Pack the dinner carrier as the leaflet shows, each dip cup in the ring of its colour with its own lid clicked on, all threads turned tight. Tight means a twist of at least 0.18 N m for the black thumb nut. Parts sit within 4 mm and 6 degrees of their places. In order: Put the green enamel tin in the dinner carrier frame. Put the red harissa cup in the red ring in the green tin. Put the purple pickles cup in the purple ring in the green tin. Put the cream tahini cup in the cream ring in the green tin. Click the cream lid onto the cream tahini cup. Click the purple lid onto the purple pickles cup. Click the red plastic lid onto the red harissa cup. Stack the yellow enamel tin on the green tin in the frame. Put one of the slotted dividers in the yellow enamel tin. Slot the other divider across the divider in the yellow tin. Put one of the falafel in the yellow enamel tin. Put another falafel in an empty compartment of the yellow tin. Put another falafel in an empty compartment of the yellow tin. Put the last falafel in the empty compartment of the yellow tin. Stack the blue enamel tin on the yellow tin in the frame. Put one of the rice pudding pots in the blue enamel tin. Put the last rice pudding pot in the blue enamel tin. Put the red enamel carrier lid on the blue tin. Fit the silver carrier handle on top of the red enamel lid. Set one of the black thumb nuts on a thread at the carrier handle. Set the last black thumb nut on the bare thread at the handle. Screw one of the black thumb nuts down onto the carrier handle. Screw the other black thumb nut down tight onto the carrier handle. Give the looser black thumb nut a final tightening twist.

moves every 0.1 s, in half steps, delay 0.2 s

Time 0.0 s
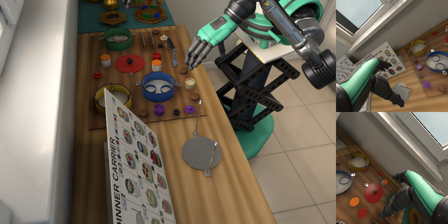C548 R477627507501600500407501464096t515488623i521606624m504606625r487607622l472604602e512620591 L531624416501600500593499536096t515512623i521394624m504394625r487393622l472396602e620627410

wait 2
R504502498498500499500
R506506495495498494500
R512510491491498488500e500502507
R517514487489496484500e502498511
R522516484484496481500e501504513
R529514481481496476500e501504516
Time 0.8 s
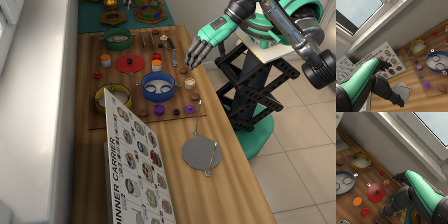C548 R479628506505600497407504463096t515488623i521606624m504606625r487607622l472604602e512620591 L531624416501600500593499536096t515512623i521394624m504394625r487393622l472396602e620627410

R535520479477498471500e501506518 L502500501
R541514475475498464500e503504522
R548512476471500459500e502508521
R552508476468502452500e503512527
